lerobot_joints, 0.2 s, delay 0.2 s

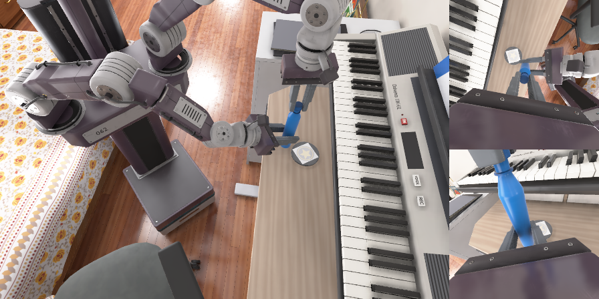R joints -40 64 67 103 31 56, 493 346 84, 23 85 -48, 96 -26 0, 32. L joints 19 35 58 0 84 124, 492 339 223, 3 1 -100, -60 -80 -3, 20. Torso joints 716. Camera 749 -58 762, -42 27 -87, 58 81 -3
{"right_j1.pos": -40.0, "right_j2.pos": 64.0, "right_j3.pos": 67.0, "right_j4.pos": 103.2, "right_j5.pos": 31.0, "right_j6.pos": 56.5, "right_grip.pos": 29, "left_j1.pos": 19.2, "left_j2.pos": 35.2, "left_j3.pos": 58.4, "left_j4.pos": -0.2, "left_j5.pos": 84.2, "left_j6.pos": 123.8, "left_grip.pos": 19, "t1.pos": 716.4}

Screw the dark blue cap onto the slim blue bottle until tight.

{"right_j1.pos": -39.9, "right_j2.pos": 63.9, "right_j3.pos": 67.1, "right_j4.pos": 103.4, "right_j5.pos": 31.0, "right_j6.pos": 56.2, "right_grip.pos": 21, "left_j1.pos": 19.1, "left_j2.pos": 37.9, "left_j3.pos": 54.6, "left_j4.pos": -0.3, "left_j5.pos": 87.5, "left_j6.pos": 123.9, "left_grip.pos": 0, "t1.pos": 716.4}
